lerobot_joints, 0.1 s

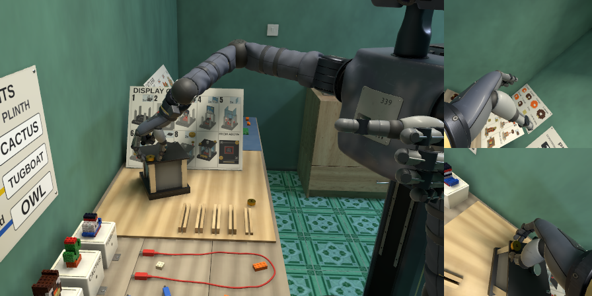R joints 100 62 -110 102 57 -65 74, 588 -361 152, -2 -1 -100, 92 -40 -1, 31, tips 15 24 124, 23 69 125, 7 69 125, -10 40 65, -21 39 59. L joints 26 19 16 140 0 -66 95, 517 363 481, 95 -28 14, -25 -94 -22, 96, tips 15 12 123, 21 -106 124, 4 -106 125, -13 -107 122, -28 -104 102. Torso joints 689. Base. Camera 792 610 608, -37 -84 -40, -92 40 3
{"right_j1.pos": 100.1, "right_j2.pos": 61.7, "right_j3.pos": -110.5, "right_j4.pos": 101.8, "right_j5.pos": 56.5, "right_j6.pos": -64.6, "right_j7.pos": 74.1, "right_grip.pos": 32, "right_thumb_x.pos": 15.1, "right_thumb_y.pos": 23.9, "right_thumb_z.pos": 124.1, "right_index_x.pos": 23.4, "right_index_y.pos": 69.4, "right_index_z.pos": 125.0, "right_middle_x.pos": 6.7, "right_middle_y.pos": 69.5, "right_middle_z.pos": 124.6, "right_ring_x.pos": -9.7, "right_ring_y.pos": 40.4, "right_ring_z.pos": 64.9, "right_little_x.pos": -21.5, "right_little_y.pos": 38.9, "right_little_z.pos": 59.2, "left_j1.pos": 25.7, "left_j2.pos": 19.5, "left_j3.pos": 16.0, "left_j4.pos": 139.6, "left_j5.pos": -0.1, "left_j6.pos": -65.7, "left_j7.pos": 95.0, "left_grip.pos": 100, "left_thumb_x.pos": 15.0, "left_thumb_y.pos": 12.0, "left_thumb_z.pos": 123.1, "left_index_x.pos": 21.1, "left_index_y.pos": -105.6, "left_index_z.pos": 124.2, "left_middle_x.pos": 4.0, "left_middle_y.pos": -106.2, "left_middle_z.pos": 125.3, "left_ring_x.pos": -12.6, "left_ring_y.pos": -106.9, "left_ring_z.pos": 121.5, "left_little_x.pos": -28.2, "left_little_y.pos": -104.4, "left_little_z.pos": 102.2, "t1.pos": 689.1, "forward.pos": 0.0, "left.pos": 0.0, "turn_left.pos": 0.0}

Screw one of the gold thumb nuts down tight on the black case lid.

{"right_j1.pos": 99.3, "right_j2.pos": 66.6, "right_j3.pos": -109.9, "right_j4.pos": 99.6, "right_j5.pos": 66.6, "right_j6.pos": -48.7, "right_j7.pos": 43.8, "right_grip.pos": 32, "right_thumb_x.pos": 15.4, "right_thumb_y.pos": 24.0, "right_thumb_z.pos": 124.0, "right_index_x.pos": 23.3, "right_index_y.pos": 69.5, "right_index_z.pos": 125.0, "right_middle_x.pos": 6.7, "right_middle_y.pos": 69.5, "right_middle_z.pos": 124.6, "right_ring_x.pos": -9.7, "right_ring_y.pos": 40.5, "right_ring_z.pos": 65.7, "right_little_x.pos": -20.6, "right_little_y.pos": 39.5, "right_little_z.pos": 59.5, "left_j1.pos": 25.0, "left_j2.pos": 19.2, "left_j3.pos": 16.1, "left_j4.pos": 139.6, "left_j5.pos": -0.4, "left_j6.pos": -65.1, "left_j7.pos": 95.1, "left_grip.pos": 100, "left_thumb_x.pos": 15.0, "left_thumb_y.pos": 11.9, "left_thumb_z.pos": 123.1, "left_index_x.pos": 21.1, "left_index_y.pos": -105.6, "left_index_z.pos": 124.2, "left_middle_x.pos": 4.0, "left_middle_y.pos": -106.2, "left_middle_z.pos": 125.3, "left_ring_x.pos": -12.6, "left_ring_y.pos": -106.9, "left_ring_z.pos": 121.5, "left_little_x.pos": -28.2, "left_little_y.pos": -104.4, "left_little_z.pos": 102.2, "t1.pos": 692.3, "forward.pos": 0.0, "left.pos": 0.0, "turn_left.pos": 0.0}
